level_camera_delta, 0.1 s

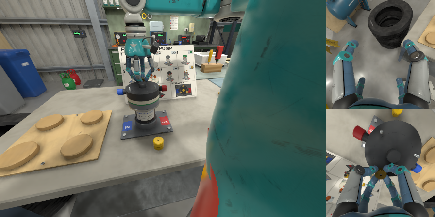R -81 139 396, 0 100 0, -100 0 4, 19, tips 0 -16 122, 17 0 123, 0 16 123, -16 0 122. L -483 40 -156, -63 71 33, 15 -30 94, 122, tips 0 68 123, 68 0 123, 0 -67 124, -68 0 123. Base. Head -58 35. Camera 324, 0 57 82, 100 0 0

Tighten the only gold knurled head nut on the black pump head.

R500499500500549500485t500508496i486500493m500486493r510500495 L500500500500500500501t500500500i500500500m500501500r501500500 B500500500 E501500
